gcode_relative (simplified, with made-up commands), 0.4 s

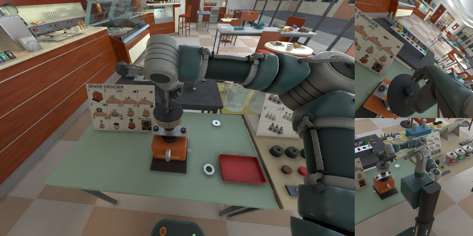R 482 78 347, 0 0 -100, 100 1 0, 50, tips 15 14 124, 24 79 125, 7 79 125, -10 40 66, -22 39 60. Base. Head 6 46. Camera 134 6 636, 69 7 -72, 10 -99 0

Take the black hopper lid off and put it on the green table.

G91 G1 X0.1 Y0.1 Z-7.9
